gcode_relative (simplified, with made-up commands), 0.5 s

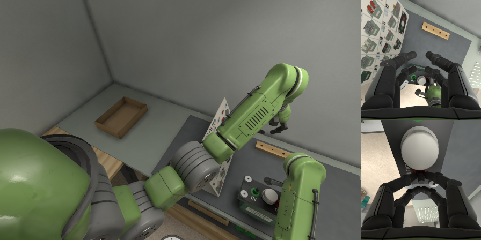R 438 -251 975, 3 -29 -96, 100 -2 4, 12, tips 17 -14 145, 18 14 144, -18 6 146, -18 -6 146. L 592 -79 1173, 31 -16 -94, 26 -93 24, 18, tips 19 17 147, 18 -17 147, -18 -17 147, -18 17 146. Base. Camera 96 37 1637, 60 31 -74, 46 -89 0

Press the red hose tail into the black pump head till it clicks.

T1 G91 G1 X3.0 Y-0.5 Z23.4 A0.0 B0.0 C0.0 S1.1
T1 M100 (thumb) 0.5 1.8 0.0
T1 M100 (index) 0.0 -4.0 -1.1
T1 M100 (middle) 0.0 -2.2 -1.3
T1 M100 (ring) 0.0 2.7 -1.3
T2 G91 G1 X2.8 Y-0.8 Z-1.5 A0.0 B0.0 C0.0 S18.3
